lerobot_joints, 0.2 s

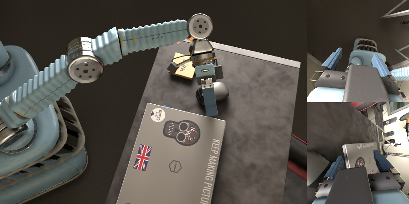R joints -14 54 -46 39 -43 91 13, 614 -474 66, -22 -83 -51, -35 -42 84, 94. L joints -24 12 1 62 -20 114 18, 425 203 214, 0 0 -100, 0 -100 0, 94. Torso joints 255. Camera 278 -805 959, 20 42 -89, 90 -44 0
{"right_j1.pos": -14.1, "right_j2.pos": 54.1, "right_j3.pos": -46.0, "right_j4.pos": 38.8, "right_j5.pos": -43.2, "right_j6.pos": 90.9, "right_j7.pos": 13.0, "right_grip.pos": 100, "left_j1.pos": -23.9, "left_j2.pos": 11.7, "left_j3.pos": 1.0, "left_j4.pos": 61.6, "left_j5.pos": -20.2, "left_j6.pos": 114.1, "left_j7.pos": 17.8, "left_grip.pos": 100, "t1.pos": 254.7}

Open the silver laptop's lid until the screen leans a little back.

{"right_j1.pos": -13.6, "right_j2.pos": 54.2, "right_j3.pos": -46.0, "right_j4.pos": 39.0, "right_j5.pos": -43.3, "right_j6.pos": 89.9, "right_j7.pos": 12.8, "right_grip.pos": 100, "left_j1.pos": -23.9, "left_j2.pos": 11.7, "left_j3.pos": 1.0, "left_j4.pos": 61.5, "left_j5.pos": -20.2, "left_j6.pos": 114.1, "left_j7.pos": 17.8, "left_grip.pos": 100, "t1.pos": 254.7}
